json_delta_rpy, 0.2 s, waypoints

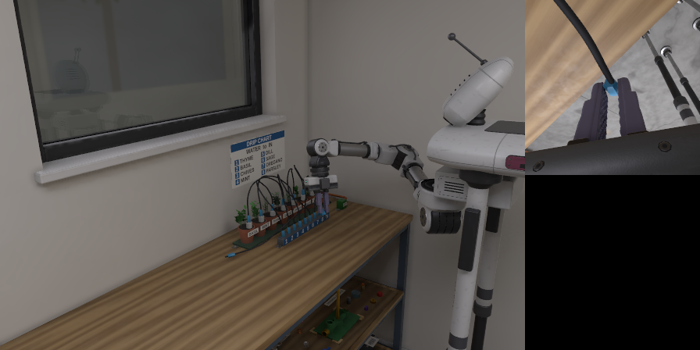R 630 61 1086, -21 16 -97, -58 -81 -1, 13. Base. Camera -129 1343 1660, 60 -75 -28, -78 -62 -3

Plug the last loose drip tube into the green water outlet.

{"arm": {"position": {"x": -2.7, "y": -64.5, "z": -12.9}, "rotation": {"roll": -3.6, "pitch": -4.2, "yaw": 3.1}, "grip": 0.00}, "base": {"forward": 0.1, "left": 0.1, "turn_left": 0.0}}
